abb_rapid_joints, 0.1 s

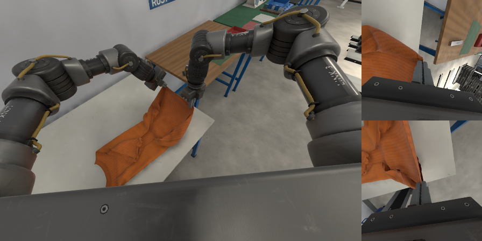R joints 97 13 -109 91 -70 10 -49, 527 -96 222, -6 7 -100, 60 -79 -9, 2. L joints 83 17 -94 75 -47 -12 1, 691 39 219, 42 -40 -82, 49 -66 57, 2. Torso joints 852. Base. Head -5 58. Camera 119 -6 733, 53 -5 -85, -9 -100 0
T_ROB_R: MoveAbsJ [96.8,13.4,-108.7,91.0,-69.8,10.3,-49.2], vmax, fine, tool0;
T_ROB_R: g_MoveTo 1.9;
T_ROB_L: MoveAbsJ [82.7,16.9,-94.2,74.6,-47.2,-12.1,0.9], vmax, fine, tool0;
T_ROB_L: g_MoveTo 1.8;
Set_torso [852.1];
Set_base [0.0,0.0,0.0];
Set_head [-5.0,58.0];

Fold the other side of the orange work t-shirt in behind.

T_ROB_R: MoveAbsJ [96.7,9.9,-108.7,88.1,-69.7,10.8,-51.0], vmax, fine, tool0;
T_ROB_L: MoveAbsJ [82.4,20.8,-93.7,77.9,-47.5,-13.4,1.7], vmax, fine, tool0;
T_ROB_L: g_MoveTo 1.3;
Set_base [0.0,0.0,-1.9];
